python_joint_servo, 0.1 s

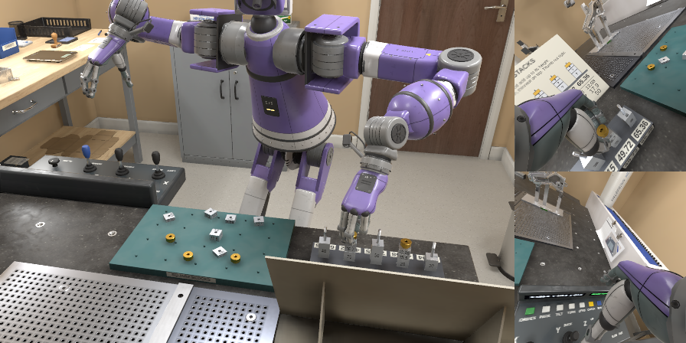R joints 122 97 -68 143 80 -91 61, 350 -332 272, 0 0 -100, 95 -30 0, 96, tips 15 -12 123, 21 106 124, 4 106 125, -13 107 122. L joints 109 97 -99 119 65 -45 31, 422 404 92, -1 0 -100, -100 2 1, 28, tips 15 -25 124, 23 -69 126, 7 -68 125, -10 -40 66. Torso joints 443. Camera 1225 640 695, -76 -44 -48, -50 87 -1
right.servo_j([2.128, 1.685, -1.186, 2.494, 1.393, -1.592, 1.072])
right.gripper.move(0.096)
right.move_thumb(0.015, -0.012, 0.123)
right.move_index(0.021, 0.106, 0.124)
right.move_middle(0.004, 0.106, 0.125)
right.move_ring(-0.013, 0.107, 0.122)
left.servo_j([1.907, 1.692, -1.723, 2.085, 1.143, -0.779, 0.546])
left.gripper.move(0.028)
left.move_thumb(0.015, -0.025, 0.124)
left.move_index(0.023, -0.069, 0.126)
left.move_middle(0.007, -0.068, 0.125)
left.move_ring(-0.010, -0.040, 0.066)
torso.move(0.443)

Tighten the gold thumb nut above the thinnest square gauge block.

right.servo_j([2.129, 1.685, -1.186, 2.494, 1.392, -1.592, 1.072])
left.servo_j([1.891, 1.645, -1.718, 2.180, 0.844, -1.003, 1.129])
left.move_middle(0.007, -0.067, 0.126)
left.move_ring(-0.010, -0.041, 0.065)
